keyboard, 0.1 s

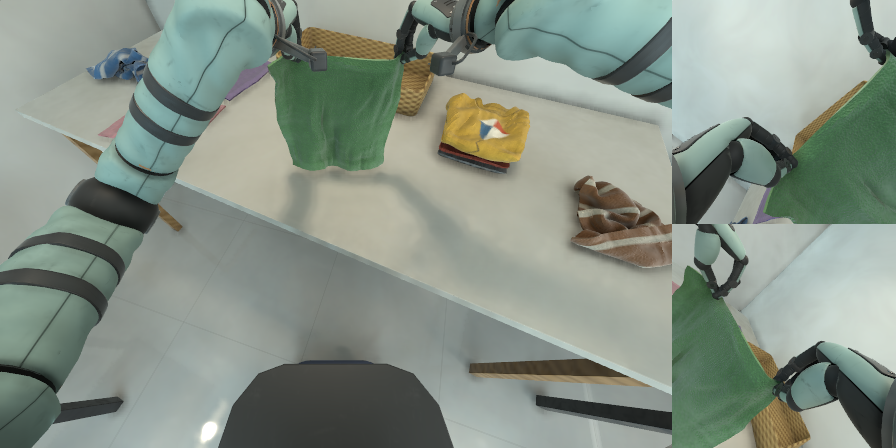R 111 202 436, -19 89 41, -38 -45 81, 0, tips 13 40 102, 18 48 106, 4 39 101. L -68 201 436, 5 89 46, -9 46 -88, 0, tips 11 -43 100, 18 -41 103, 2 -47 105. Base. Head 0 45. Camera 467, 0 86 51, 100 0 0

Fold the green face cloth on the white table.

R> s11 L> a1 f1 s12 k1
